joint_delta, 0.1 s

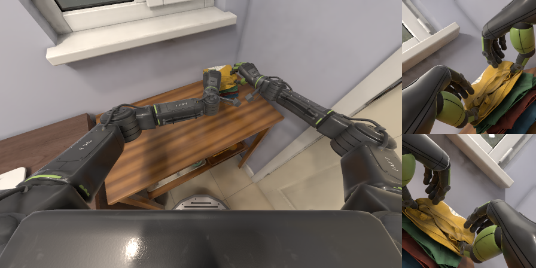R joints 61 41 -71 73 -4 3 68, 698 -167 96, 63 34 -69, 55 43 72, 26, tips 15 26 124, 21 67 125, 4 67 125, -12 68 121, -28 69 109. L joints 66 6 -87 75 -17 -64 89, 661 -67 91, 71 -3 -71, -70 12 -70, 25, tips 15 -27 125, 21 -67 125, 4 -67 125, -12 -68 122, -28 -69 109. Torso joints 347. Base. Head 0 57. Camera 93 -2 521, 54 0 -84, 0 -100 0

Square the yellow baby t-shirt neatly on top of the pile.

R504496498491501504501501t500499501i500500500m500500500r500501500l500500500 L500499500494499505501501t500501500i500500500m500500500r500500500l500500500
